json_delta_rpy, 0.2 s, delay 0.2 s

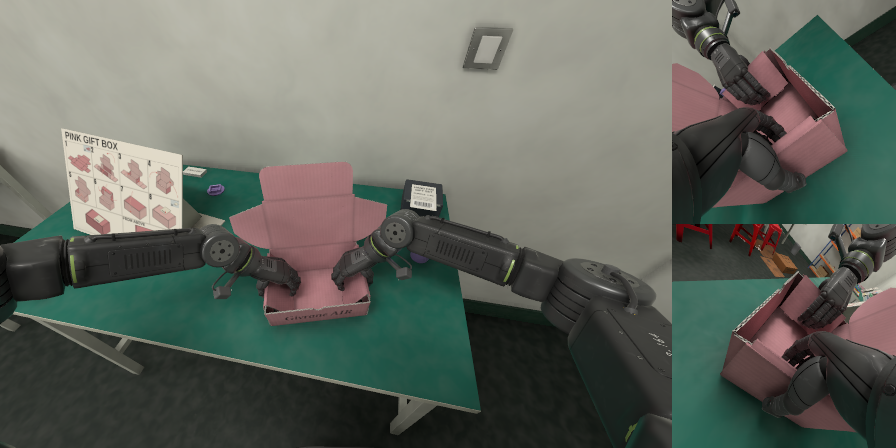R 479 -42 41, 0 -5 -100, -7 100 -5, 49, tips 13 7 104, 18 68 105, 3 69 105, -10 69 102, -23 69 92. L 456 138 41, -1 5 -100, -18 98 5, 51, tips 13 -7 105, 17 -69 105, 4 -71 106, -11 -69 102, -23 -70 92. Base. Camera 134 1 602, 70 0 -71, 0 -100 0

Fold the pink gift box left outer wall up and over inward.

{"right": {"position": {"x": 0.4, "y": -2.7, "z": -0.3}, "rotation": {"roll": 0.9, "pitch": 0.0, "yaw": 0.6}, "grip": 0.46, "thumb": {"thumb_x": -0.5, "thumb_y": 8.6, "thumb_z": -0.1}, "index": {"index_x": 0.0, "index_y": -2.6, "index_z": 0.1}, "middle": {"middle_x": 0.0, "middle_y": -3.4, "middle_z": -0.6}, "ring": {"ring_x": 0.0, "ring_y": 0.2, "ring_z": 0.0}}, "left": {"position": {"x": 0.0, "y": 3.2, "z": -0.7}, "rotation": {"roll": -0.8, "pitch": -0.1, "yaw": -0.3}, "grip": 0.51, "thumb": {"thumb_x": 0.0, "thumb_y": -1.9, "thumb_z": -0.1}, "ring": {"ring_x": 0.5, "ring_y": -1.4, "ring_z": 0.0}}}
